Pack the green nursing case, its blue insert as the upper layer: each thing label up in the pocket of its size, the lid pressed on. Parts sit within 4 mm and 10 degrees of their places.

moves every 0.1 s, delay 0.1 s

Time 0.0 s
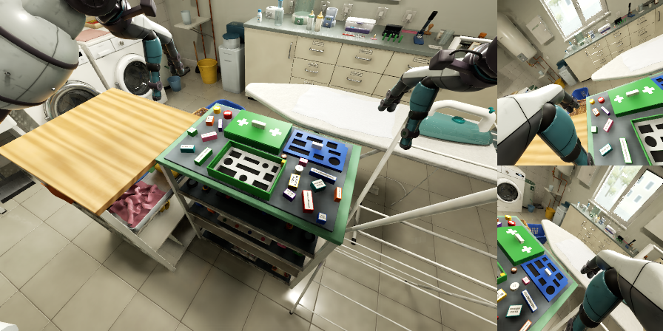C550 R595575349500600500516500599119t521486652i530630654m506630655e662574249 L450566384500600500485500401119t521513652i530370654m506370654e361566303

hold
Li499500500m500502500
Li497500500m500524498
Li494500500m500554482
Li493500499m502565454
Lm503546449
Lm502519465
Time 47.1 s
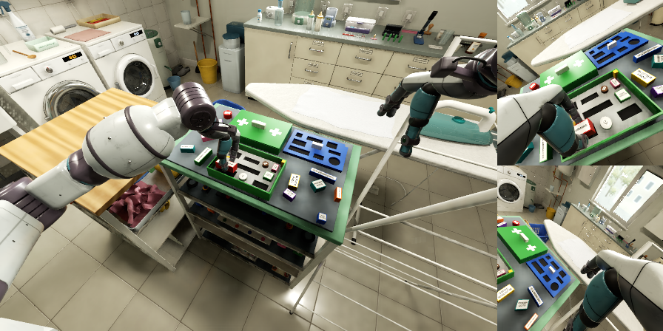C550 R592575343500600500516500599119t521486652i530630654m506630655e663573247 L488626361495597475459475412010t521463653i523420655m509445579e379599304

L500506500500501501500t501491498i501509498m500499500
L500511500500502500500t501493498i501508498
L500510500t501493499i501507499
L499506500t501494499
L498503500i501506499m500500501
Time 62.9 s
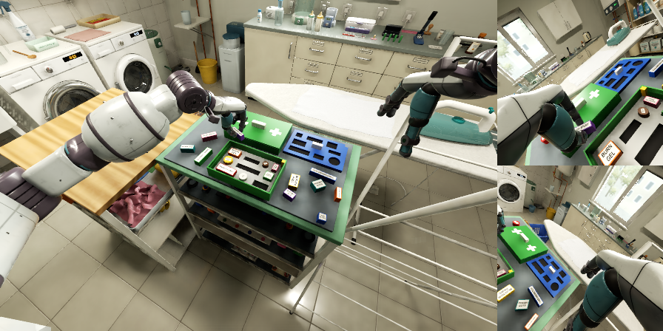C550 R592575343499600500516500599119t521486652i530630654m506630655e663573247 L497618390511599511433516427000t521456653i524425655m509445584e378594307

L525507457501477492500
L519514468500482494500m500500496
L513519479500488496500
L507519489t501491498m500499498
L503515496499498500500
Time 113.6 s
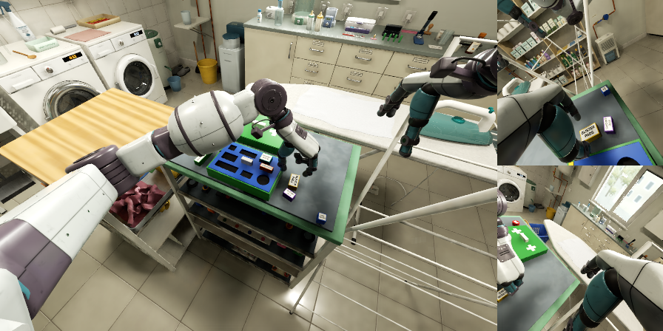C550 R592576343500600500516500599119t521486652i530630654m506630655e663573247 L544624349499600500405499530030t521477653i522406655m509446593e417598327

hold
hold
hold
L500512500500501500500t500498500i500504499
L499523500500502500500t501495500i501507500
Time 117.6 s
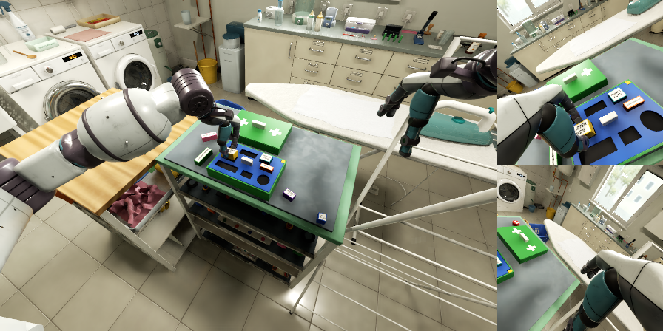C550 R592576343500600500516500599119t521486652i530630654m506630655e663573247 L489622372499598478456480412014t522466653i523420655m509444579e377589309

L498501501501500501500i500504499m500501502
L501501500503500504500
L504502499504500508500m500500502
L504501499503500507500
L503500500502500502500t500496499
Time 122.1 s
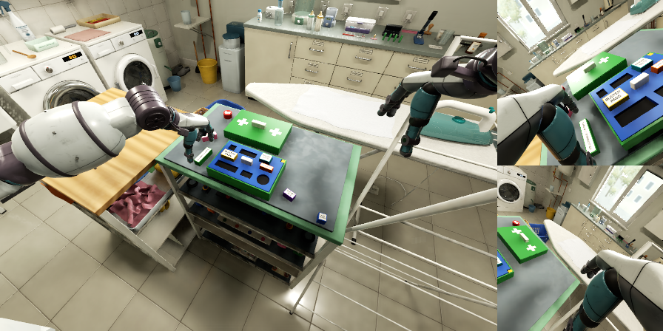C550 R592575343500600500516500599119t521486652i530630654m506630655e663573247 L463626379500600499451499413068t521503653i521382655m508446593e356580290

hold
hold
L500510500t500498500
L500519500t500495500i500504500
L500520500
L500514500501501500500t500495500i500503500
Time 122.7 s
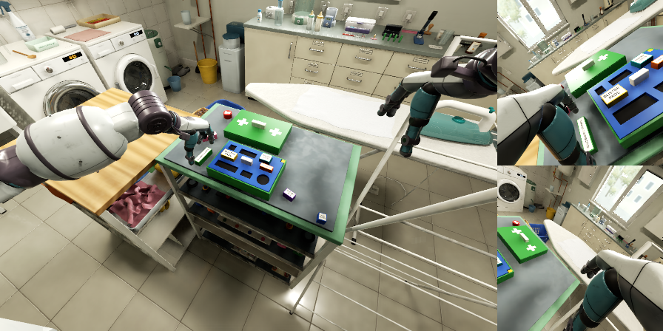C550 R592575343500600500516500599119t521486652i530630654m506630655e663573247 L463630379500600499451499413065t521500653i521383655m508446593e356582290

L500507500t500496500i500503500
L500503500500500500500t500496500i500503500
Lt500496500i500503500
Lt500496500i500503500
Lt500496500i500503500
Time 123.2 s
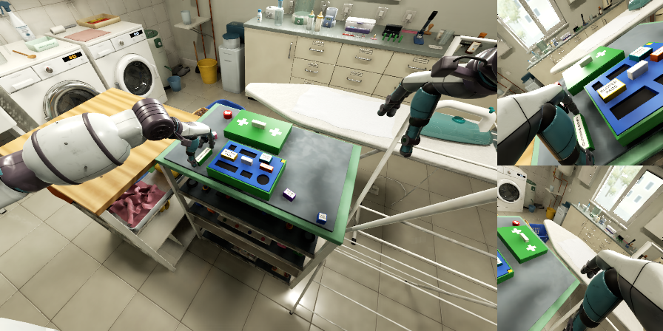C550 R592575343500600500516500599119t521486652i530630654m506630655e663573247 L463634380500600500450500413055t521493653i521389655m508446593e356583289

Lt500496500i500503500
Lt500496500i500503500
L500499499t500501500i500499500
L500492499t500497500i500503500m500500499
L500482500500501500500t500493500i500507500m500500496
L502472498501505500500t501489500i501510500
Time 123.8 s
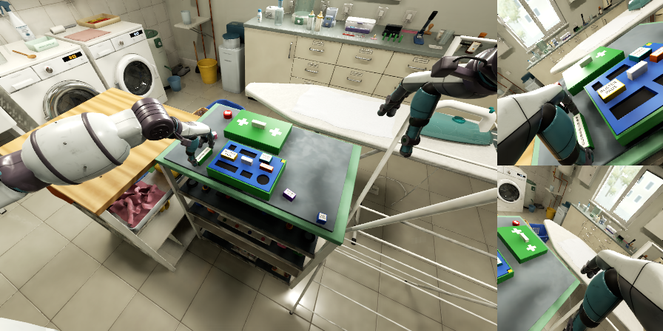C550 R592575343500600500516500599119t521486652i530630654m506630655e663573247 L463633379500600500450500413051t522490653i521391655m508446592e356583289

L505466495501509500500m500500496
L509467492502516500500t500489500i501511500m500500496
L513473489503524500500m500500496
L516485485504530501500m500500496e498489503
L518494483505535501500m500500496
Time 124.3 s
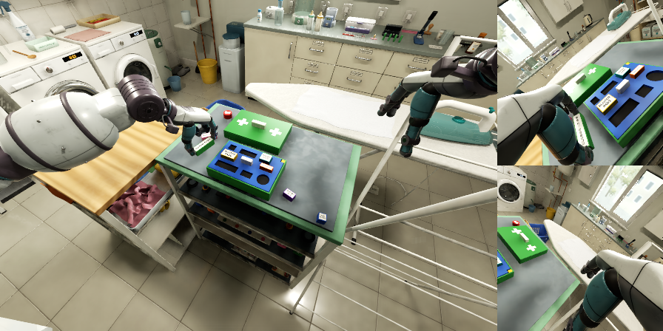C550 R592575343500600500516500599119t521486652i530630654m506630655e663573247 L466617376500600503430503428048t521488654i522393655m508445585e355577291

L520499482505537502500
L521501482505538502500m501500496
L521501481505538503500
L520501481505537504500t501489499m500499498
L519501483504535505500
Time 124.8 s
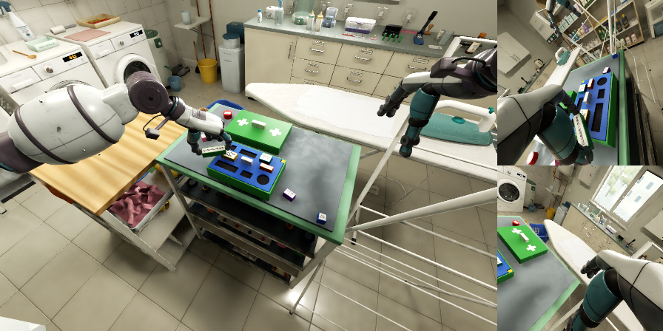C550 R592575343500600500516500599119t521486652i530630654m506630655e663573247 L477616366502599514401503489048t521488654i521393655m509445580e358577295

L517501485504531505500
L514502489503524504500
L510504492502517503500
L505506495501510502500
L502505498500504501500
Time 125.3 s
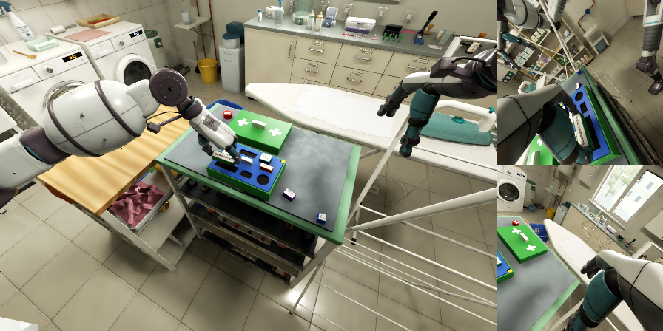C550 R592576343500600500516500599119t521486652i530630654m506630655e663573247 L485617359504598521408495539049t522488653i521393655m509444579e367580304

hold
hold
hold
L500505499500501500500t501492500i501509500e498498499
L499510499t500493500i500508500
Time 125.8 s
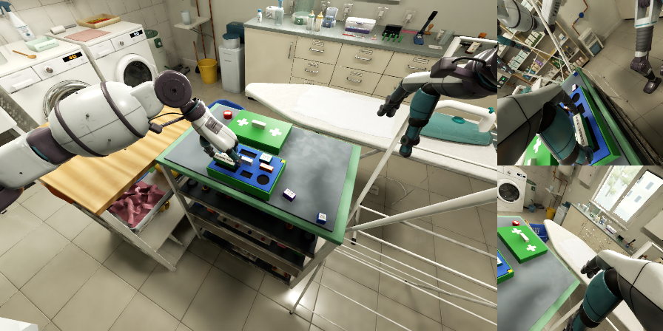C550 R592575343500600500516500599119t521486652i530630654m506630655e663573247 L486618359504598521410494543049t522488653i521393655m509444579e368581305

L498510500t500494500i500507500
L499507500i500506500
L500503499t500494500
L500501498m500500501
L501500500495500502500t500495500i501505500m500500502
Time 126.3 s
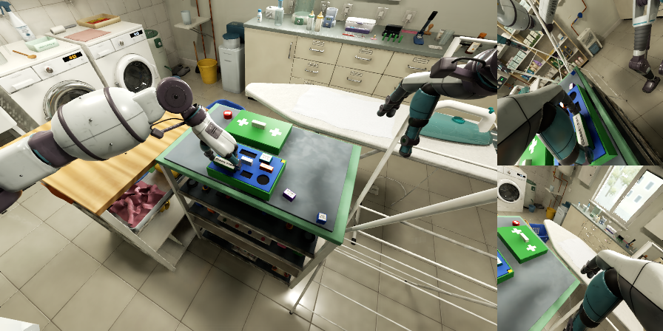C550 R592576343500600500516500599119t521486652i530630654m506630655e663573247 L485622358504598521410494543049t522489653i521393655m509444579e367581304

L502500504490500505500
L503501506488500506500m500500502
L504502505488500506500
L503501503493500504500
L502500501
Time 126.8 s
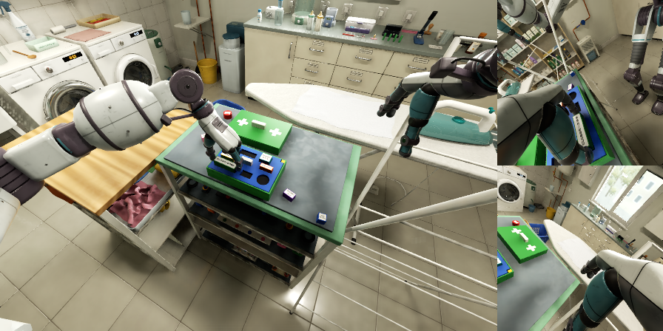C550 R592576343500600500516500599119t521486652i530630654m506630655e663573247 L486623359495600503411494545050t521489653i522393654m509445582e375582310

L499501500498500497500
L497504500497500494500m500501501
hold
L499502501499500499500
hold
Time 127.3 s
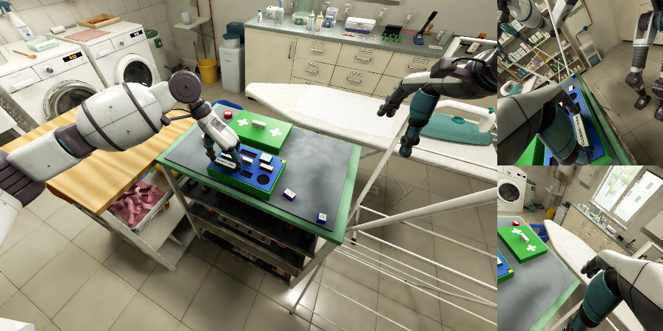C550 R592576343500600500516500599119t521486652i530630654m506630655e663573247 L486624360500600500411500545049t521489653i522393654m509445583e375584310

hold
Lt500496500i500504500
L500501500t500499500i500501500
Lt500501500i500499500
L500500500
L500499500t500501500i500499500
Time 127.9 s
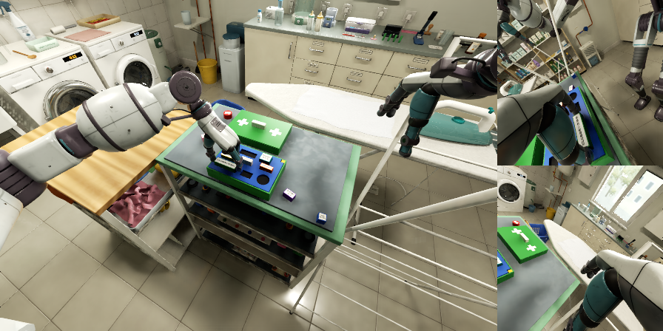C550 R592576344500600500516500599119t521486652i530630654m506630655e663573247 L486624360500600500411500545051t521490653i521392654m509445583e375584310

L500498500t500501500i500499500
L500497500t500503500i500497500
L500495500t500503500
L500491500t500504500i500499500m500500503
L500487500m500500507
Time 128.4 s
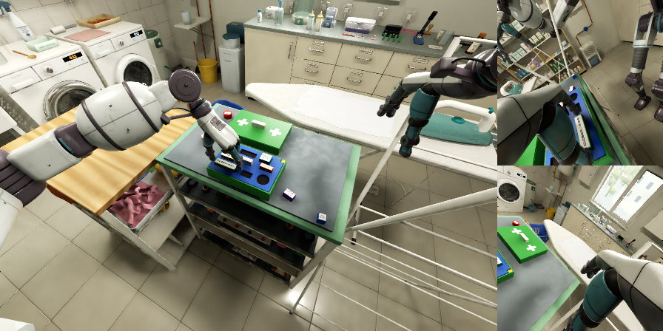C550 R592576344500600500516500599119t521486652i530630654m506630655e663573247 L486623360500600500411500545055t521492653i521389654m509445583e375583311

L500487500i500501500m500500507
L500489500m500500506
hold
L500498501m500500502
hold
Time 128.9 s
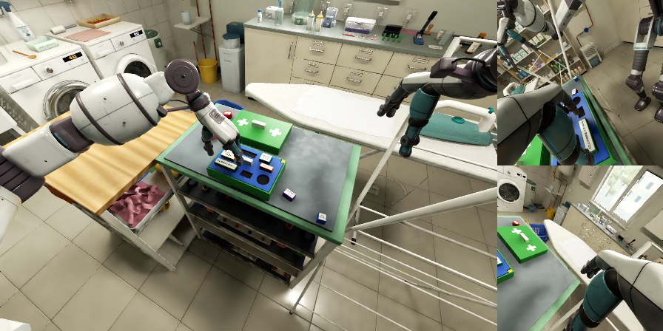C550 R592576344500600500516500599119t521486652i530630654m506630655e663573247 L486617360500600500411500545057t521495653i521389654m509446592e375582311

L500500500m500500501
L500500499t500499500i500503500
L505498497t500495500i500506500
L512495493500499500500t500492500i500509500e503498504
L523495487500498500500t500489500i500510500e507499507
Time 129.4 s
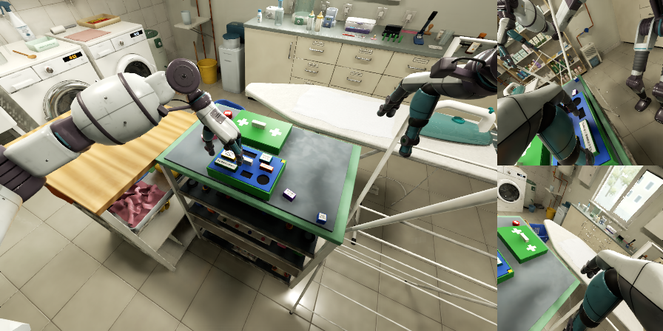C550 R592575343500600500516500599119t521486652i530630654m506630655e663573247 L488616358500600500410500544049t521491653i521395654m509446593e376581312

L534496480500498500500t500489500i500510500
L546498473500497500500t500490500i500510500
L555499468500496500500t500491500i500505500
L560500466500496500500t500498500i500505500e533511518
L561500465500496499500t500498500e537510519
